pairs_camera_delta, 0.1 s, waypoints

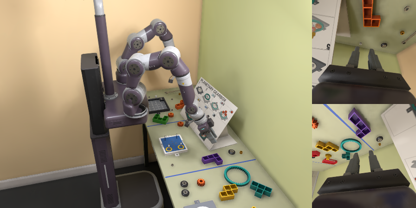R 303 181 1369, 56 76 33, 21 -51 83, 31. L 228 -122 1868, 46 67 58, -29 -50 82, 29. Base. Camera 1040, -2 -85 -52

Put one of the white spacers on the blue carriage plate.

R: position x=+1 y=+0 z=+1 rotation rx=-0.1 ry=+0.0 rz=+0.1 | L: position x=+80 y=-28 z=+42 rotation rx=-0.9 ry=-4.0 rz=+1.3 | base forward=+0 left=+0 turn_left=+0.0
